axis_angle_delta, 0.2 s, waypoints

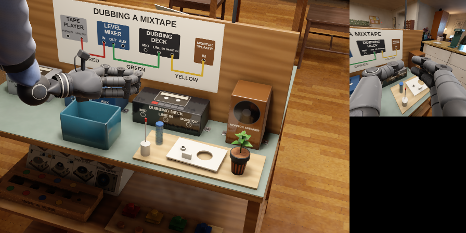R 820 -174 285, 99 0 -14, 0 -100 0, 17, tips 0 -21 177, 15 19 178, -15 19 178. Base. Camera 271 -1102 841, 51 68 -53, 81 -58 4

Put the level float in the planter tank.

position: 0.0 -0.1 -2.1; rotation: 0.49 -0.44 -0.75 0.1; gripper: 1.8; thumb: 0.0 0.0 0.0; index: 0.0 0.0 0.0; middle: 0.0 0.0 0.0
base: 0.0 0.0 0.0
